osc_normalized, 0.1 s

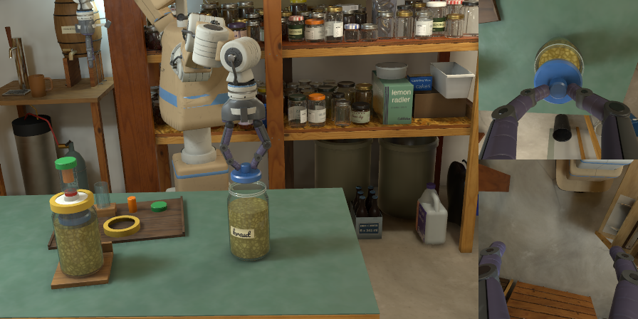R 341 -225 298, 0 0 -100, 0 100 0, 126, tips 0 -74 146, 0 74 147. L -8 793 223, 1 1 -100, -99 16 0, 19, tips 0 18 146, 0 -17 147. Base. Camera 224 1935 668, -18 -92 -35, -98 20 -5

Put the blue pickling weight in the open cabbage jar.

[0.000, 0.000, 0.000, 0.000, 0.000, 0.000, -1.00, 0.000, 0.000, 0.000, 0.000, 0.000, 0.000, -0.004, -0.009, -0.016, 0.000, 0.000, 0.000, 0.94, 0.000, 0.000, 0.000, 0.000, 0.000, 0.000, 0.000, 0.000, 0.000]
